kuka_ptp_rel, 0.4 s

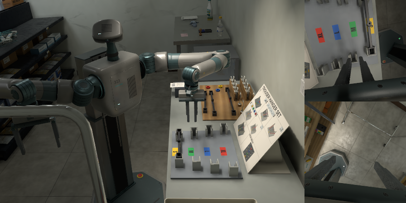R joints 61 124 -42 128 -63 97 -135, 220 -566 283, 0 0 -100, -54 -84 0, 128. L joints 91 40 -83 130 95 -95 37, 455 150 141, 0 0 -100, -81 -59 0, 26. Torso joints 691. Base. Camera 1255 -945 974, -62 63 -47, 74 67 -8

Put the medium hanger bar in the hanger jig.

R: PTP_REL {A1 -0.08, A2 -0.05, A3 0.15, A4 -0.16, A5 0.07, A6 0.12, A7 -0.05}
L: PTP_REL {A1 0.09, A2 14.83, A3 0.43, A4 3.60, A5 1.04, A6 0.04, A7 -11.69}
SET_torso({t1 -1.1})
